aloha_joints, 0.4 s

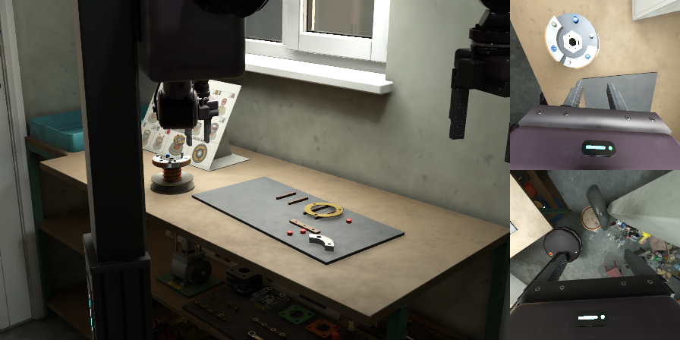R joints 147 4 125 116 31 36 148, 344 -495 1227, 0 0 -100, 0 -100 0, 110. L joints -1 -5 76 103 -37 -92 61, 203 566 962, 1 12 -99, 99 17 3, 45. Torso joints 940. Base. Camera -236 -1201 1466, 31 90 -31, 94 -33 0
[-0.019, -0.085, 1.320, 1.803, -0.643, -1.602, 1.061, 0.41, 2.559, 0.073, 2.182, 2.025, 0.540, 0.629, 2.590, 1.00, 0.940, 0.000, 0.000, 0.000]

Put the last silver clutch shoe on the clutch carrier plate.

[-0.027, -0.131, 1.077, 1.856, -0.647, -1.661, 1.324, 0.41, 2.559, 0.074, 2.181, 2.025, 0.540, 0.629, 2.589, 1.00, 0.940, 0.000, 0.000, 0.000]
